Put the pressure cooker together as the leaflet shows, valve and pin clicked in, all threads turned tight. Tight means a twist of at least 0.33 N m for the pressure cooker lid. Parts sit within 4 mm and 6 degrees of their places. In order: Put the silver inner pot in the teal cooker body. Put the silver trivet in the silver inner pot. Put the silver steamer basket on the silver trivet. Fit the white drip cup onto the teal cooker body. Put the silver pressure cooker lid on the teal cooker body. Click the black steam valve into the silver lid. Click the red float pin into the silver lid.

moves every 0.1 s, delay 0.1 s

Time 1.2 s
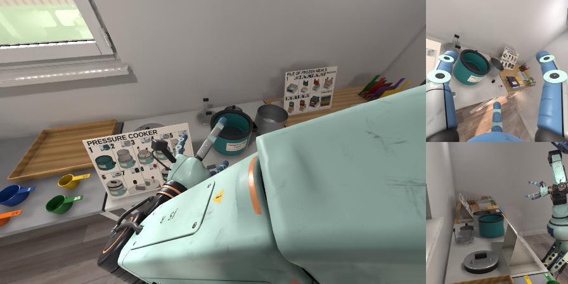C550 R497574311540513591591483462142t500418647i571541647m429541647e538510255

hold
B504501496
B514505487
B528510474
B541513462
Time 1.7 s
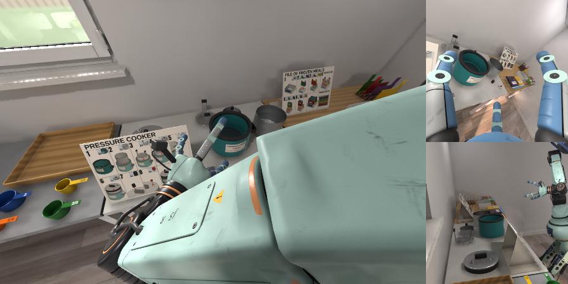C550 R497574311540513591591484462142t500418647i571541647m429541647e537510255

B550516452
B555517448
B557518446
B555517448
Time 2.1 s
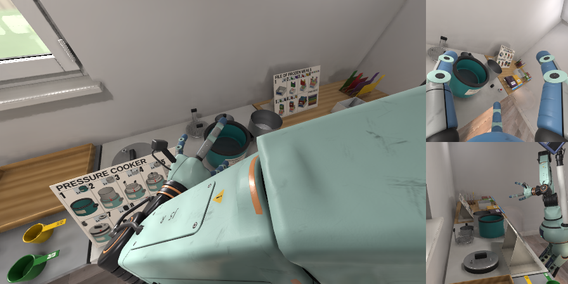C550 R497574311540513591591483462142t500418647i571541647m429541647e539510252

B549515454
B540513462
B527509474
B513504487
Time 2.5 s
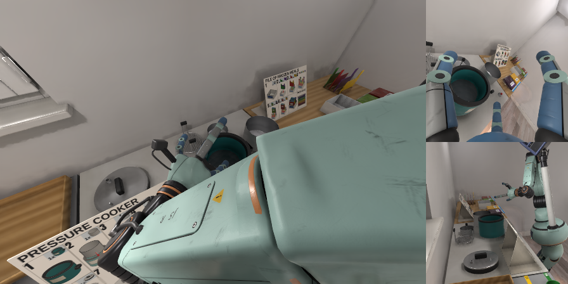C550 R497575311540513591591483462142t500418647i571541647m429541647e539510252

hold
hold
hold
hold
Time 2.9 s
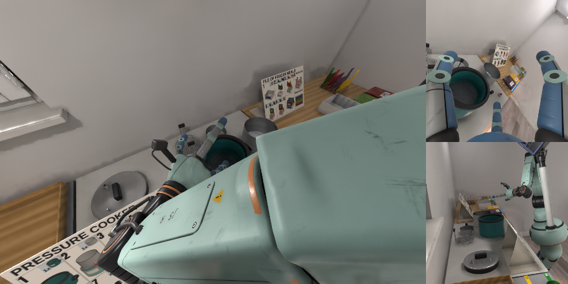C550 R497574311540513591591484462142t500418647i571541647m429541647e537510255

hold
hold
hold
R508505510497505505500t500505500i496498500m504498500
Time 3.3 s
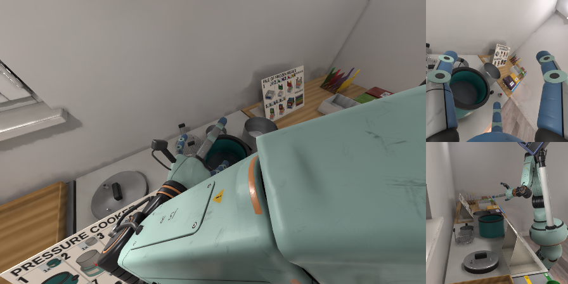C550 R497574311540513591591483462142t500418647i571541647m429541647e538510255

R516511521494510511500
R523515530493514516500i496498500m504498500
R528518536492517519500t500502500
R530519538493518521500t500509502i487493503m513493503
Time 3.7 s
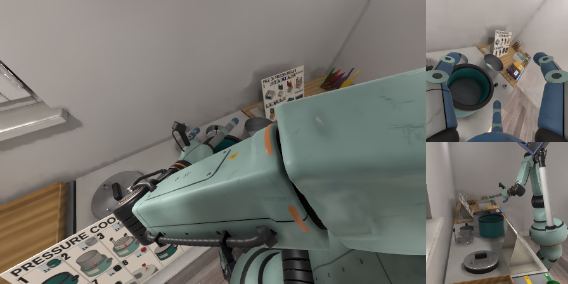C550 R505580321550528582586496449137t500423647i566538647m434538647e540510256

R530518538494519522500t500502500i499499500m501499500
R529518537495519522500t500509502i487492503m513492503
R529518537496519522500t500497499i504502498m496502498
R529518536497519522500i504503498m496503498
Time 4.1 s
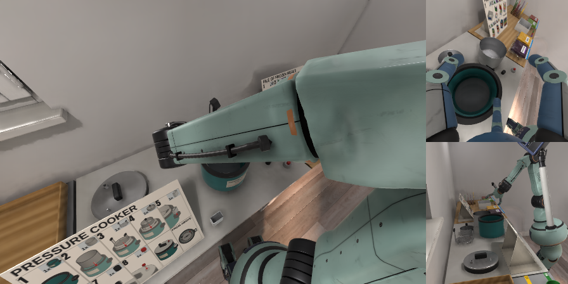C550 R518589337558552563566515426119t500430648i558533649m442533649e543510257

R529517536498520522500
R529517536499521521500t500498499i504502499m496502499
R529518536499521521500
R528518536500521520500
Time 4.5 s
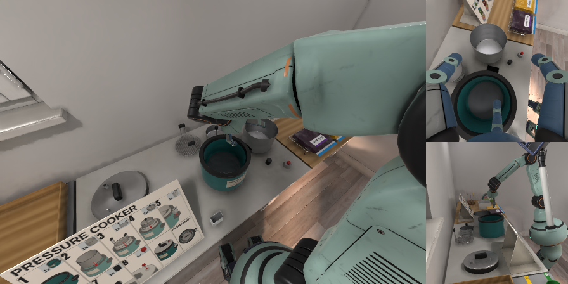C550 R531597352555572543534528410132t500426647i564537647m436537647e542511262

R529518535500522520500
R528518534500522519500
R529518535501522519500
R528519535504522518500
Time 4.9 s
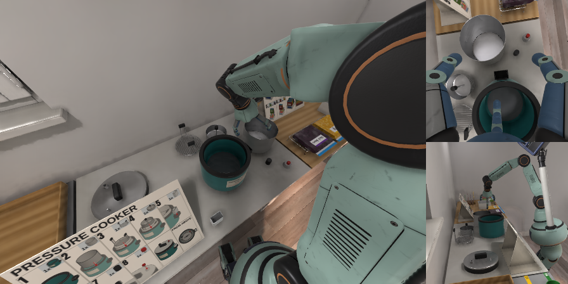C550 R543605366543586526494532405133t500426647i565537647m435537647e541515273

R528519533506521518500
R527519532506521518500
R528520532505522517500
R526520531500522516500
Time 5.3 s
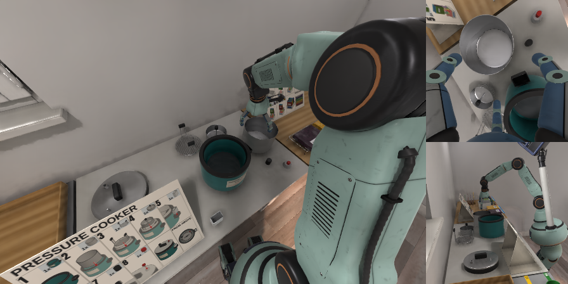C550 R555614381526594521455531416133t500426647i565537647m435537647e544520286

R524520530494522516500
R522520527491520514500
R520520523491518512500
R515517517493515510500
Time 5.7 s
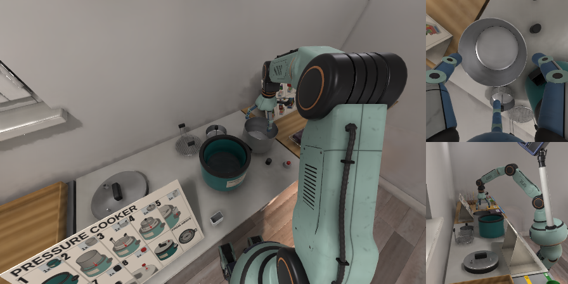C550 R564622392509599507426511433133t500426647i565537647m435537647e551532303

R509514511495511507500
R505508506498506504500
hold
R500500500500500500500
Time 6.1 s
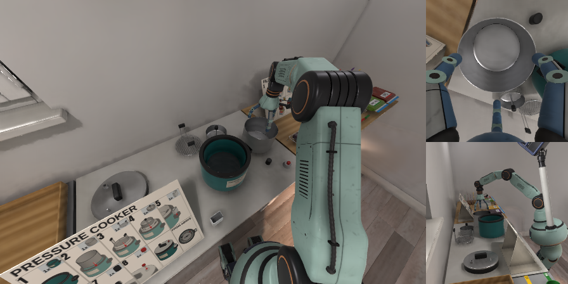C550 R568627396500600500417500444133t500426647i565537647m435537647e557543313

hold
hold
hold
hold
R499512498
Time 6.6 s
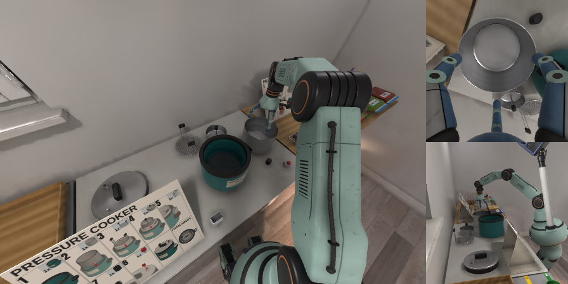C550 R568627396500600500417500444133t500426647i565537647m435537647e557543314

R498523497
R498529498
R498529499
R499529499
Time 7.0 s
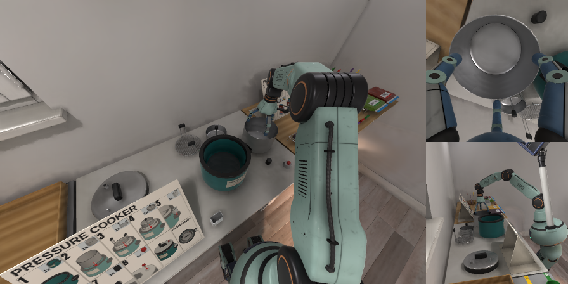C550 R567635396500600500417500444133t500426647i565537647m435537647e557545315

R500527499
R500525499
R500522499
R500512500
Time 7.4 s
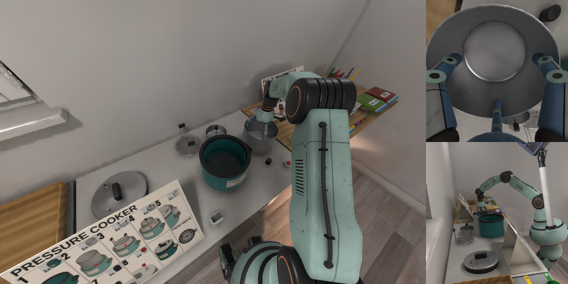C550 R567647396500600500417500444133t500426647i565537647m435537647e557549318

R500504500
hold
hold
hold
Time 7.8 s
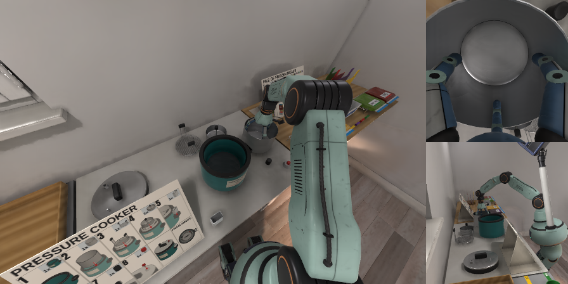C550 R567651395500600500417500444133t500426647i565537647m435537647e557550319

Rt500488497i510506497m490506497
Rt500481493i517510492m482510492
Rt500482493i517510492m483510492
Rt500486493i521512487m478513486
Rt500484491i522512486
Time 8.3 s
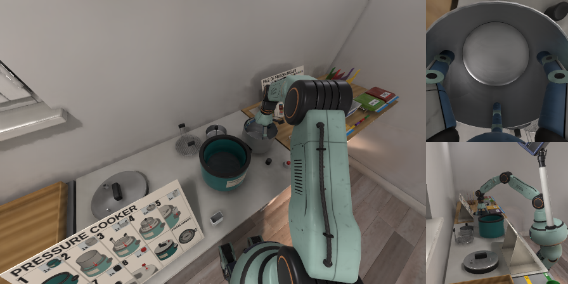C550 R567651395500600500417500444142t500415644i571541645m429541645e557550319

Rt500480488
Rt500478485
Rt500479486
Rt500478485i521513486
hold
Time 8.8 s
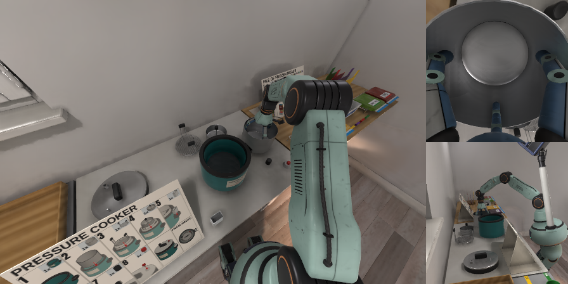C550 R567650395499600499417499444142t500414642i571538646m429538646e557550319

hold
R500488501501502498500
R500474501501504498500
R498458499501507499500
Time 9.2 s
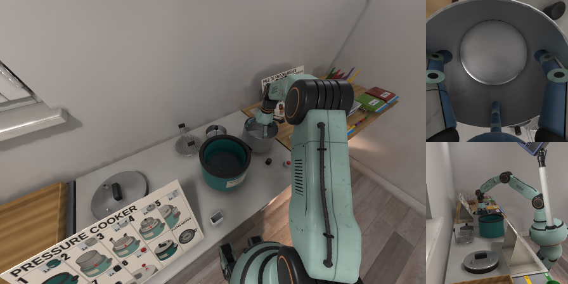C550 R567648395500600499416499445142t500413641i570536646m429536646e557550318

R497446497501510500500
R495442496500512500500
R494443495500512499500
R491445492500512499500
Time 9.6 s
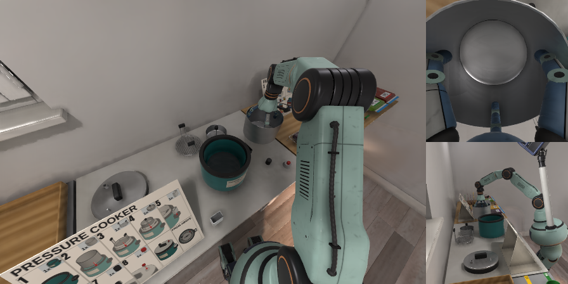C550 R565626394500600500409500459142t500413641i570536646m429536646e556541312

R487446489500513500500
R483448485500513500500
R479451481500513500500
R473458475500513500500
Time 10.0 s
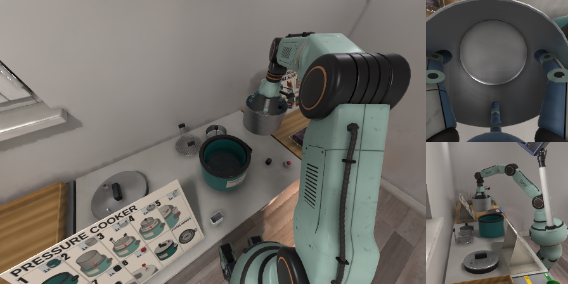C550 R559603388501600500402501478142t500413641i570536646m429536646e553533304

R467467470499512500500
R463479466499512501500
R461490463500512501500
R461500462500512500500
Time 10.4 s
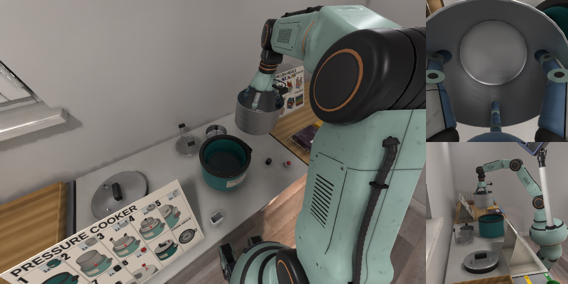C550 R545592375500600500400500498142t500413641i570536646m429536646e548523291

R460506462499512500500
R460512463499513500500
R462516464499513500500
R463517464499512500500
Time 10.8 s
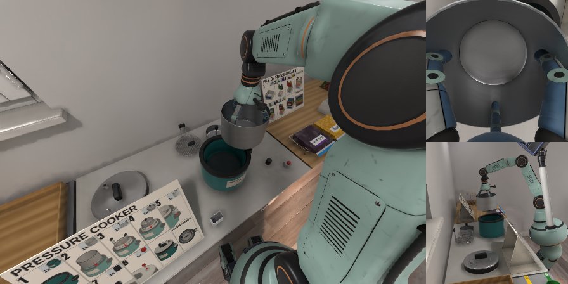C550 R528596359501600501402501518142t500413641i570536646m429536646e544516277

R464517466500511501500
R471515472500510501500
R479513480499507500500
R489507490499504500500
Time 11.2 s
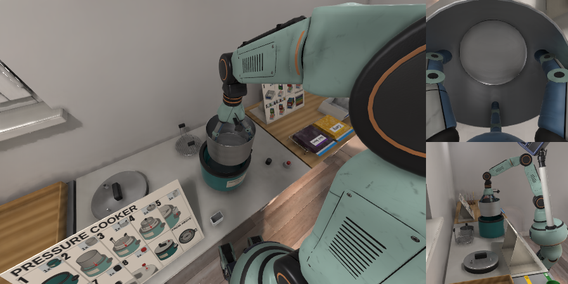C550 R514604346500600501406500534142t500413641i570536646m429536646e542513270

R496501497
hold
hold
hold
hold
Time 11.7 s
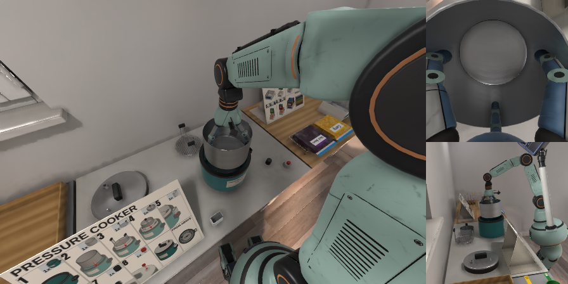C550 R512605344500600500407500536142t500412641i570536646m429536646e542513269

hold
R501504500500500502500
R501510500501500503500
R500512499
R500510499500500501500
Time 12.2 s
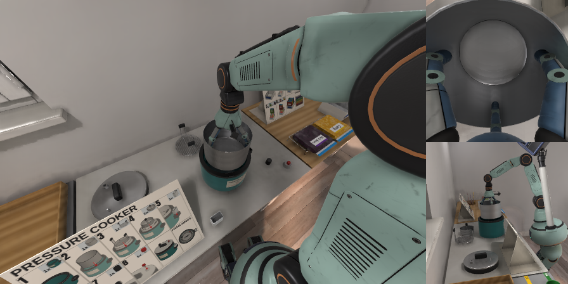C550 R512609345497600501407497535142t500412641i570536646m429536646e542513269

R500512500
R500515500
R500522500
R501528499
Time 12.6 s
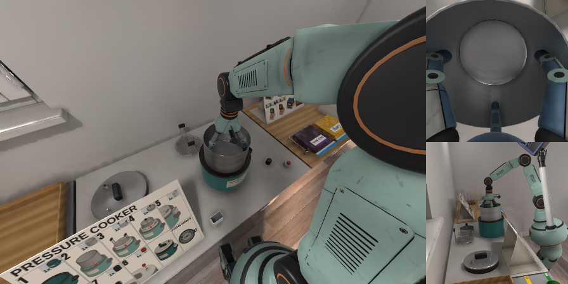C550 R512615345496600501407496535142t500412641i570536646m429536646e541514271

R501533498
R500532498
R500527499
R501522498
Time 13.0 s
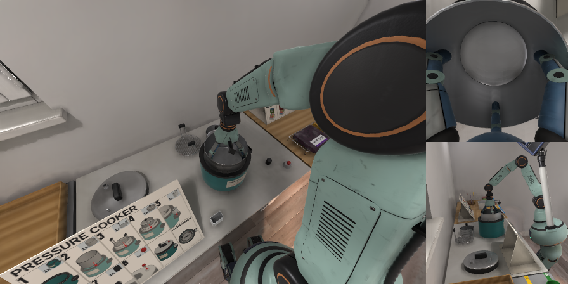C550 R512630345497600500406497535142t500412641i569536646m429537646e539517277

R501516498
R501511498
R501505498
hold
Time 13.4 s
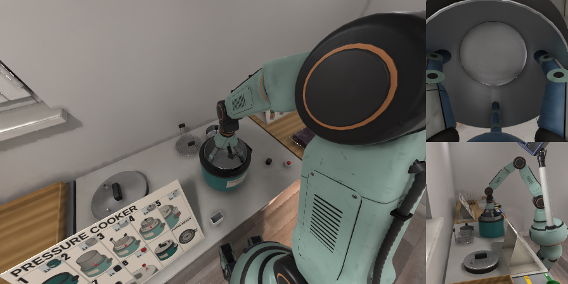C550 R512636345497600500406497535142t500412640i569536646m429537646e538519281

hold
hold
hold
Rt500511506i497502500m505502500
Rt500517509i483494504m517494504
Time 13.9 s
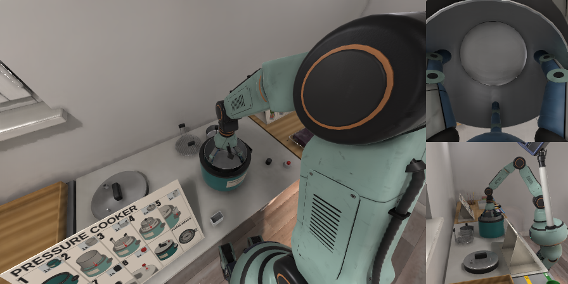C550 R512636345498600500406498535142t500412641i569536646m429537646e538519282

Rt500528511i468485504m533485505
R500501500t500532507i459478502m541477503
Rt500495497i512507497m490506497
Rt500485495
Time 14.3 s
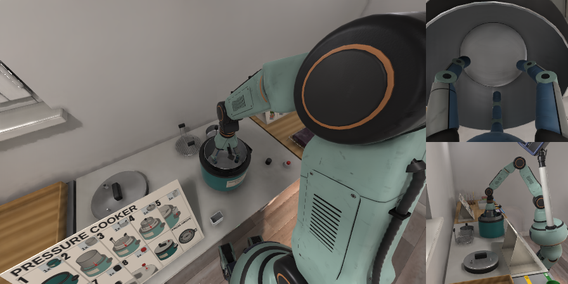C550 R512636344497600500406497535080t500443652i537521650m462522651e538519282

R500500500i528516496
hold
hold
Rt500499500
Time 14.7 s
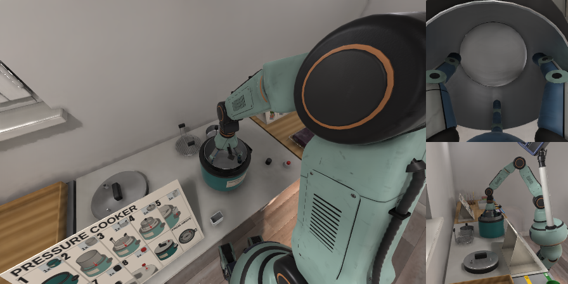C550 R512636344497600500406497535136t500424647i566538647m434538647e538519282

Rt500502501i498499500m502499500
R500492500t500509500i491495500m509495500
R500480500t500506500
R500471500i496498500m504498500
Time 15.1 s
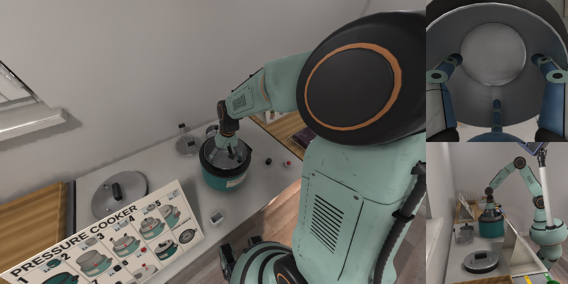C550 R512634344497600500407497535125t500429647i561535647m439535647e538518281

R500468500t500501500i498499500m502499500
R495468498501501502500
R489469495502501504500t500503500
R478472497505502508500t500501500i498499500m502499500
